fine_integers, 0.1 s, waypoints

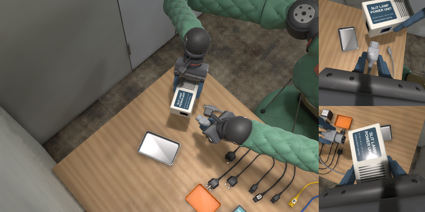R 642 -274 215, 41 30 -86, 58 -81 0, 75. L 667 -130 221, 6 -55 -83, -99 -11 0, 29. Camera 1048 175 1506, -21 -33 -92, -80 60 -3
64236,-27447,21512,-27433,-8830,-7502,7495,66743,-13024,22120,19929,-17958,6121,2876

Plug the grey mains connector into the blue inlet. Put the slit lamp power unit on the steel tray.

63732,-26563,22392,-27913,-7627,-7719,6472,66770,-12711,22783,20292,-17620,6190,19
